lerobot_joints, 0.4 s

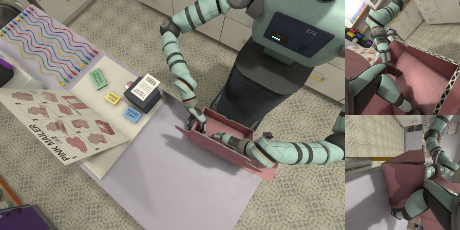R joints 48 54 -45 109 78 -45 -45, 541 -107 874, 67 11 -74, -11 99 5, 32, tips 13 17 105, 18 61 106, 4 61 106. L joints 57 30 -38 91 101 -89 -6, 503 26 862, 1 -2 -100, -9 100 -3, 81, tips 12 10 103, 18 -89 104, 3 -93 105. Torso joints 210. Base. Camera 698 -23 1591, -21 -26 -94, -61 79 -9
{"right_j1.pos": 48.2, "right_j2.pos": 54.2, "right_j3.pos": -44.6, "right_j4.pos": 108.7, "right_j5.pos": 78.5, "right_j6.pos": -44.9, "right_j7.pos": -44.5, "right_grip.pos": 39, "right_thumb_x.pos": 12.6, "right_thumb_y.pos": 17.1, "right_thumb_z.pos": 104.8, "right_index_x.pos": 17.6, "right_index_y.pos": 61.3, "right_index_z.pos": 105.5, "right_middle_x.pos": 3.8, "right_middle_y.pos": 61.2, "right_middle_z.pos": 105.5, "left_j1.pos": 57.4, "left_j2.pos": 30.5, "left_j3.pos": -37.9, "left_j4.pos": 90.8, "left_j5.pos": 100.5, "left_j6.pos": -88.8, "left_j7.pos": -6.5, "left_grip.pos": 100, "left_thumb_x.pos": 12.2, "left_thumb_y.pos": 10.3, "left_thumb_z.pos": 103.3, "left_index_x.pos": 17.7, "left_index_y.pos": -89.0, "left_index_z.pos": 104.1, "left_middle_x.pos": 2.9, "left_middle_y.pos": -92.7, "left_middle_z.pos": 104.6, "t1.pos": 210.2, "forward.pos": 0.0, "left.pos": 0.0, "turn_left.pos": 0.0}

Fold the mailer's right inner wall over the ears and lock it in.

{"right_j1.pos": 46.1, "right_j2.pos": 53.3, "right_j3.pos": -44.5, "right_j4.pos": 107.7, "right_j5.pos": 77.2, "right_j6.pos": -41.4, "right_j7.pos": -49.6, "right_grip.pos": 39, "right_thumb_x.pos": 12.4, "right_thumb_y.pos": 17.3, "right_thumb_z.pos": 104.8, "right_index_x.pos": 17.6, "right_index_y.pos": 61.3, "right_index_z.pos": 105.5, "right_middle_x.pos": 3.8, "right_middle_y.pos": 61.3, "right_middle_z.pos": 105.5, "left_j1.pos": 57.6, "left_j2.pos": 30.3, "left_j3.pos": -38.4, "left_j4.pos": 89.8, "left_j5.pos": 100.3, "left_j6.pos": -89.2, "left_j7.pos": -6.5, "left_grip.pos": 99, "left_thumb_x.pos": 12.4, "left_thumb_y.pos": 13.5, "left_thumb_z.pos": 102.2, "left_index_x.pos": 17.6, "left_index_y.pos": -88.9, "left_index_z.pos": 104.2, "left_middle_x.pos": 3.1, "left_middle_y.pos": -83.1, "left_middle_z.pos": 106.6, "t1.pos": 208.9, "forward.pos": 0.0, "left.pos": 0.0, "turn_left.pos": 0.0}
